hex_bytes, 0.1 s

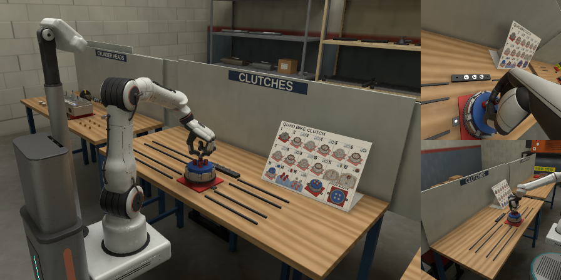R -35 636 1425, -10 100 0, 99 10 5, 0, tips 25 52 154, 26 80 157, 9 61 96, -14 57 86, -30 57 77. Base. Camera 755, 1 36 93, 100 -2 0

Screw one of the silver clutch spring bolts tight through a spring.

8067F7805851870ABAFFF8008008008008008008008007F37FA8047F2800800800800800800
